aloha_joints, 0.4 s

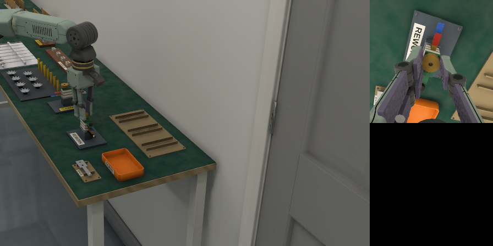R joints -51 110 78 113 67 93 12, 647 -70 94, 0 0 -100, 97 22 0, 22. Torso joints 563. Camera -10 -1458 867, 53 71 -47, 81 -58 6
[-0.893, 1.914, 1.361, 1.978, 1.175, 1.618, 0.215, 0.18, 0.563]

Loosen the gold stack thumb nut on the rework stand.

[-0.894, 1.921, 1.364, 1.977, 1.169, 1.614, -0.753, 0.10, 0.564]
